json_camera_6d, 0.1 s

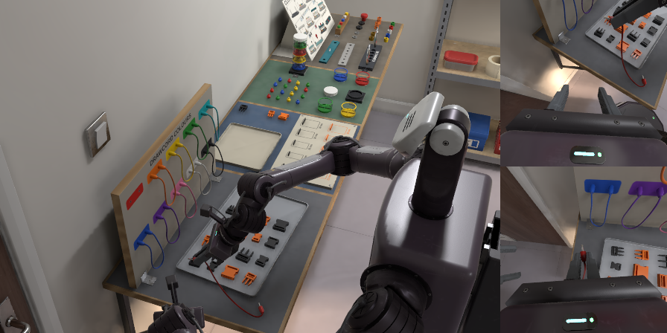R -132 239 1520, -62 55 56, 15 -62 77, 10. L -169 365 1412, -10 19 98, 99 -9 12, 56. Base. Camera 1276, 0 -78 -63
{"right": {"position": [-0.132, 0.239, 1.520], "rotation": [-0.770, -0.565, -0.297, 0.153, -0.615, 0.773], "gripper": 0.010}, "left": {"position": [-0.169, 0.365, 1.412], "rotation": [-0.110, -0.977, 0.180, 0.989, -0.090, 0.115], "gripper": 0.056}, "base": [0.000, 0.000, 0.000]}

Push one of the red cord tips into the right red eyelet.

{"right": {"position": [-0.116, 0.202, 1.485], "rotation": [-0.737, -0.567, -0.368, 0.088, -0.620, 0.779], "gripper": 0.000}, "left": {"position": [-0.169, 0.365, 1.412], "rotation": [-0.110, -0.977, 0.180, 0.989, -0.090, 0.116], "gripper": 0.056}, "base": [0.000, 0.000, 0.000]}
